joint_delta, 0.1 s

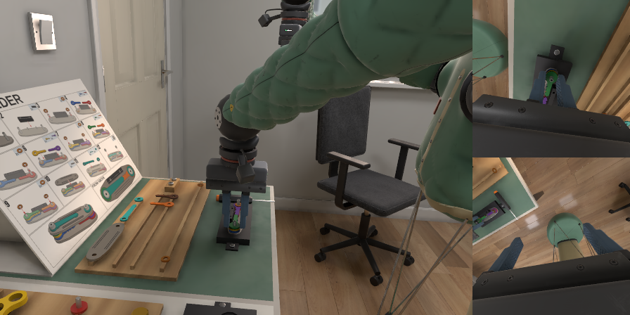R joints 105 22 -79 118 -71 97 -81, 537 84 1114, 0 0 -100, 0 -100 0, 110. L joints -31 113 16 130 94 -64 -26, 552 429 856, 0 0 -100, 96 26 0, 21. Torso joints 564. Base. Camera 359 993 1190, 31 -89 -32, -94 -34 4

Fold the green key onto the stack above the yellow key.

L500500500500501500499515 B500500500
